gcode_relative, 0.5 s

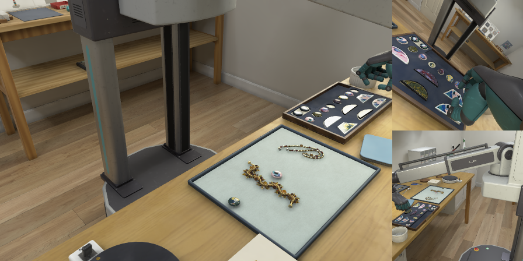R 600 306 815, 0 0 -100, -100 -2 0, 9, tips 18 28 104, 18 67 105, 7 36 86, -9 31 78, -19 32 70. Base. Camera 914 -697 1234, -62 57 -53, 67 74 0

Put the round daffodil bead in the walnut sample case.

G91 G1 X-3.0 Y-2.0 Z2.9 A0.2 B-0.2 C0.0 S8.8
M100 (base) -58.8 -56.6 0.0
